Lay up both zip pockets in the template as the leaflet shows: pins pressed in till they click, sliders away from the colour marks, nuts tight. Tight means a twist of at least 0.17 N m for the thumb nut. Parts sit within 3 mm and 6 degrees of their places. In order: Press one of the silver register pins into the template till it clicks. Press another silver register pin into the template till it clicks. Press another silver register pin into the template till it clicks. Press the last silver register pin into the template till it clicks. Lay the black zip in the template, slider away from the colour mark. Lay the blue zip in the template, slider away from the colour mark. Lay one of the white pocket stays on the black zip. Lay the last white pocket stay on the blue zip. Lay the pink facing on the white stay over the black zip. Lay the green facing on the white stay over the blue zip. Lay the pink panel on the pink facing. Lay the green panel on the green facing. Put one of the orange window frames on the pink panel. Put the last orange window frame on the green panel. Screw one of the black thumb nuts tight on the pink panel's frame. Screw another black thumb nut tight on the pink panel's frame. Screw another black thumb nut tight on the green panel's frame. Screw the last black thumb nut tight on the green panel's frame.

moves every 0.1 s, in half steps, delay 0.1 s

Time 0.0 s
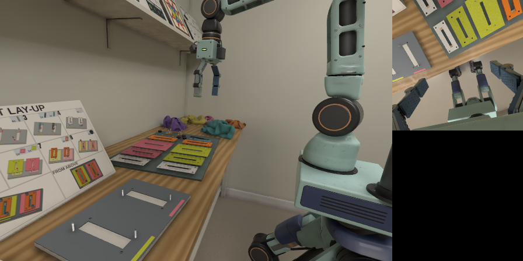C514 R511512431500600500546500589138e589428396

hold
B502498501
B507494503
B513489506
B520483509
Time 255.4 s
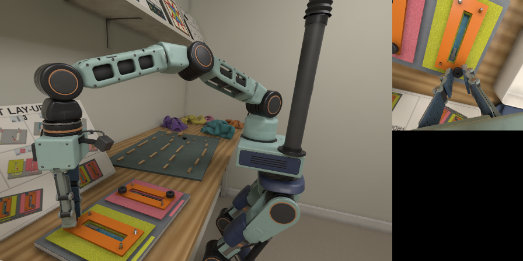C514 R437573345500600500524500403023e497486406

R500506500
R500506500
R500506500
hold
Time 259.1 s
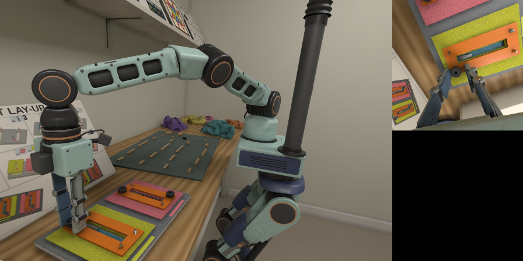C514 R436576344500600500589500455036e509489389

R499500503
hold
hold
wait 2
R500500500500454500500
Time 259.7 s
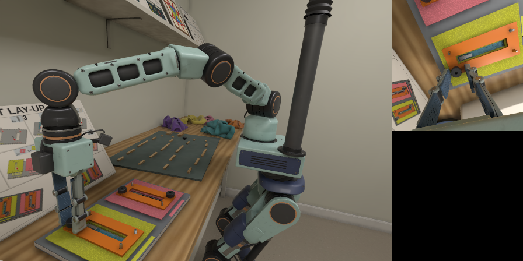C514 R436576344500600500589500455036e509489389

R500500500500406500500
R498498501500392500500
R498498501500392500500
R500500500500392500500
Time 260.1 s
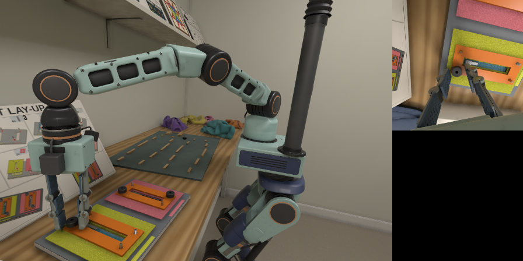C514 R436575344500600500598500520036e508488391

R500500500498392501500
R500500500498392501500
R501500502500392500500
R500500500500392500500
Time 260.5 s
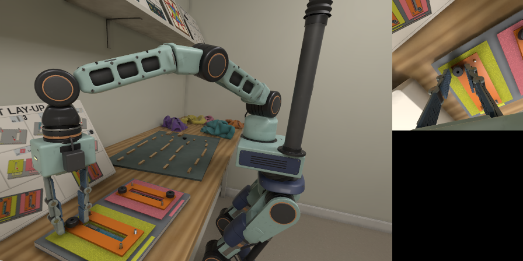C514 R436576344500600500551500586036e506486394

R500500500500392500500
R500500500501390502500
R500500500501392502500
R500498500500392500500
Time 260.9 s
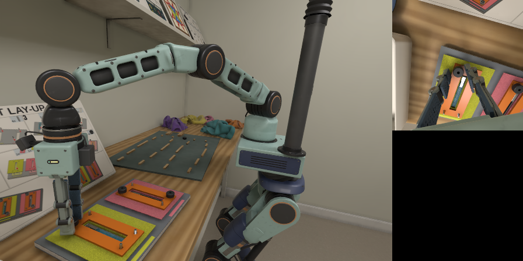C514 R436576344500600500471500596036e504486396

R499500503500392500500e494500508
R498500501500392500500
R502500499500390500500
R501500502500392500500
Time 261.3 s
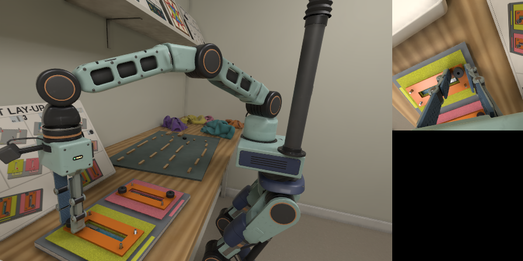C514 R436575344500600500410500543036e502486398

R498500501500392500500
R500500500500392500500
R500500500500392500500
R500498500498392501500
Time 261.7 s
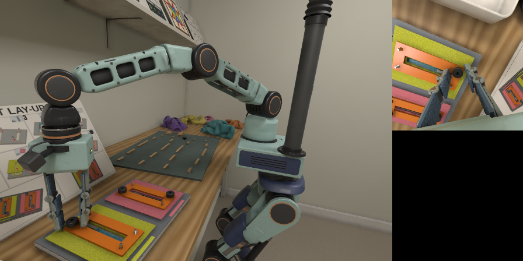C514 R436576345500600500408500462036e500486401

R498500501499392503500
R501500502501390502500
R500500500501390502500
R500500500500392500500
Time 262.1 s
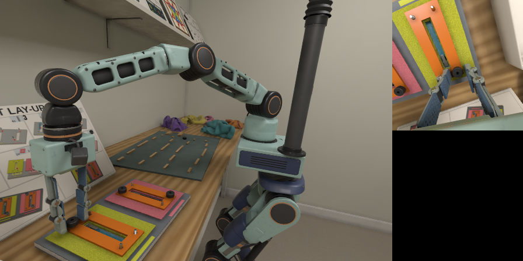C514 R436575345500600500466500406036e498486404

R501500502500400500500
R500500500500438500500
hold
R500502500500498500500
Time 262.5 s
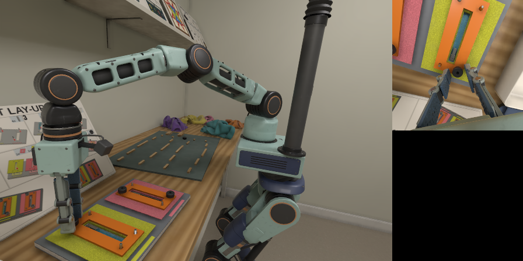C514 R436575345500600500524500403036e496487406

R500500500500500500482
hold
hold
hold
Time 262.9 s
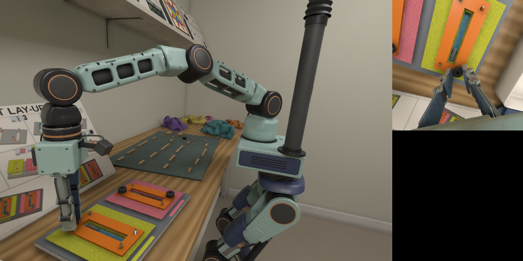C514 R436575345500600500525500403023e496488406

hold
R500500500500500500494
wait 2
R500500500500548500500
R500502500500594500500
R500502500500608500500
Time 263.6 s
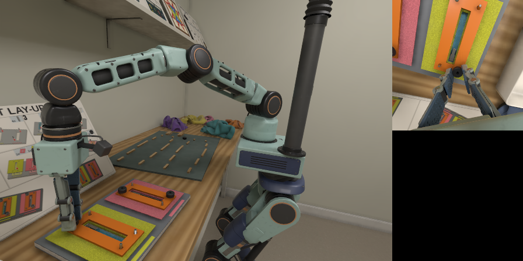C514 R436575345500600500510500401023e497487405

R500502500500608500500
R500502500500608500500
R500502500499610498500
R500502500499608498500
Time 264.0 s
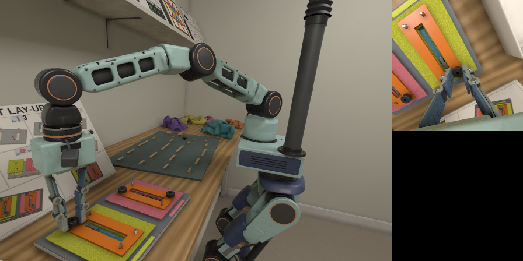C514 R436575345500600500433500425023e499486403

R500502500500608500500
R500502500500608500500
R500502500500610500500
R500502500502610499500
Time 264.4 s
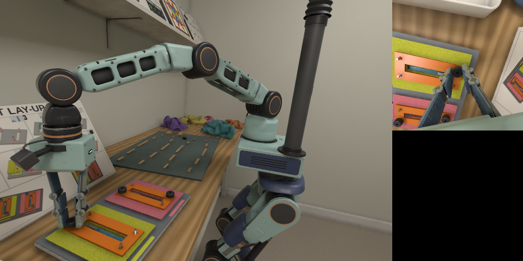C514 R436575345500600500400500499023e501486401

R500502500501608497500
R500502500499608498500
R500502500500608500500e513500483
R500502500500610500500
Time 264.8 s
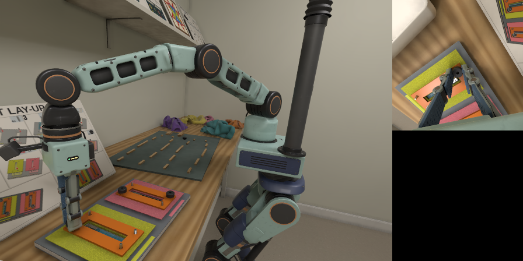C514 R436575345500600500432500573023e502486398

R500502500500608500500
R500502500500608500500
R500504500500610500500
R500504500499608498500
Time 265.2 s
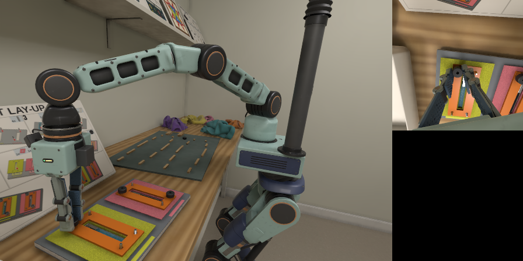C514 R436575345500600500509500600023e505486395

R500504500499610498500
R500504500500610500500
R500504500502608499500
R500504500502608499500
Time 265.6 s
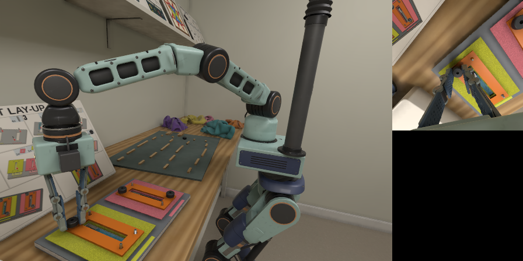C514 R436575345500600500580500560023e507487393

R500504500500610500500
R498504501500610500500
R498504501500600500514
R498504501502560499513
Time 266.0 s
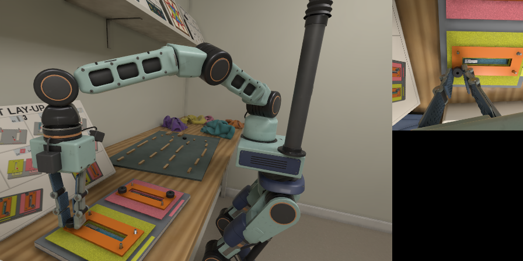C514 R436575345500600500598500481023e508488390

hold
R499500498500502500500
hold
hold
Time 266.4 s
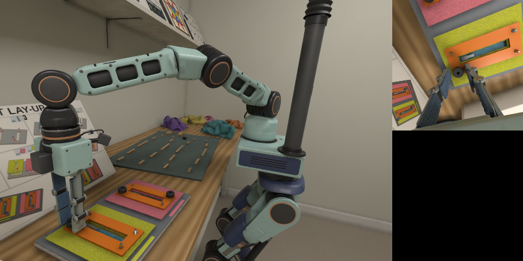C514 R435576345500600500589500455037e508489390

hold
hold
hold
R500500500500454500500
R500500500500408500500
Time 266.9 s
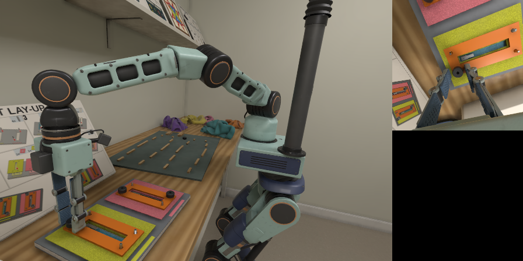C514 R436576345500600500591500459036e508489390

R501500502500392500500
R500500500498392501500
R500498500498390501500e497492505
R498498501500390500500
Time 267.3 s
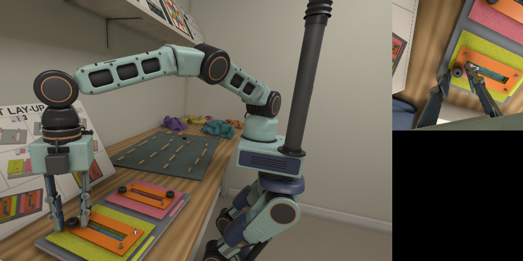C514 R436576345500600500592500539036e507488392

R500500500500392500500
R500502500500392500500
R502500499500390500500
R500498500500390500500
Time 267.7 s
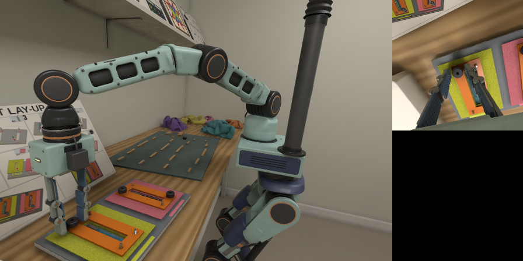C514 R436576345500600500533500594036e506487394

R500498500498390501500
R500500500498392501500
R500500500501392502500
R500500500501390502500
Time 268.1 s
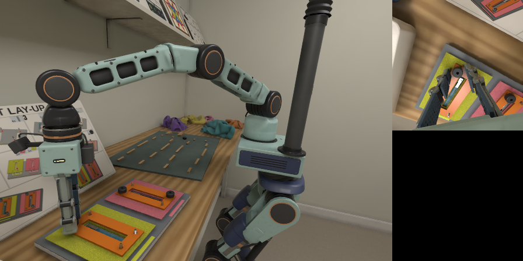C514 R436576345500600500452500588036e504486396

R500498500500394500500
R500500500500394500500
R500502500500392500500
R500500500500390500500
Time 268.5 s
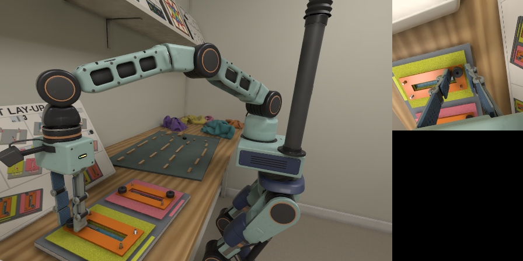C514 R436576345500600500403500523036e502486399

R500498500500392500500
R500498500501392502500
R500500500499392503500
R500500500498392501500
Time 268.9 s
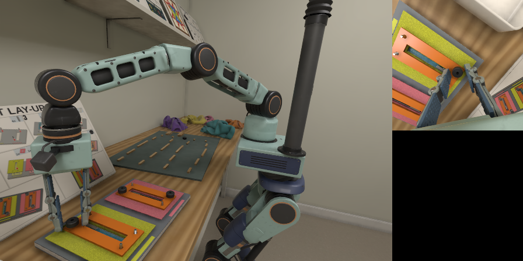C514 R436576345500600500418500443036e500486402

R500500500500392500500
R500500500500392500500
R502500499500392500500
R500500500501400502500
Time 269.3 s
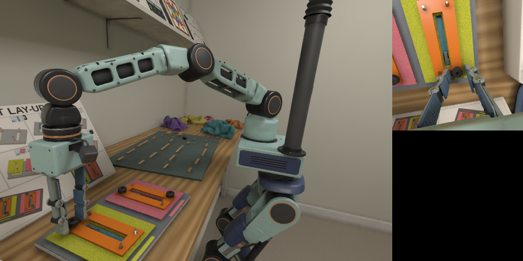C514 R436576345500600500486500401036e497487404

R500502500501438502500
R500502500500478500500
R500500500
R500500500500502500482
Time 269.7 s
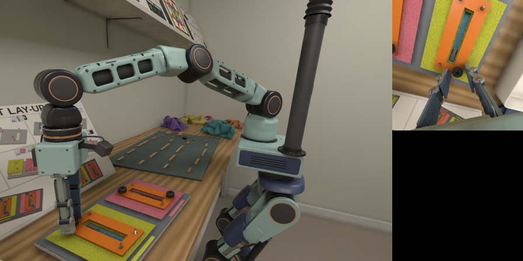C514 R436576345500600500525500403036e496487406

hold
hold
hold
hold
